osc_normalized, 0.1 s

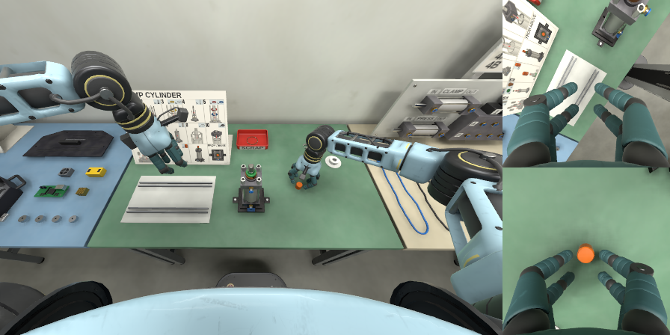R 489 -202 25, -8 5 -100, 49 87 1, 35, tips 19 -26 131, 19 26 131, -19 26 131, -19 -26 131. L 402 201 265, 7 -12 -99, -87 -49 0, 23, tips 18 19 131, 19 -20 131, -19 -19 131, -19 19 131. Base. Head 0 54. Camera 127 0 621, 58 0 -81, 0 -100 0

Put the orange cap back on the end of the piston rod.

[0.000, 0.000, 0.000, 0.000, 0.000, 0.000, 0.37, 0.000, 0.000, 0.000, 0.000, 0.000, 0.000, 0.000, 0.000, 0.000, 0.000, 0.000, 0.000, 0.000, 0.000, 0.000, 0.000, 0.000, 0.000, 0.59, 0.000, 0.000, 0.000, 0.000, 0.000, 0.000, 0.000, 0.000, 0.000, 0.000, 0.000, 0.000, 0.000, 0.000, 0.000, 0.000, 0.000]
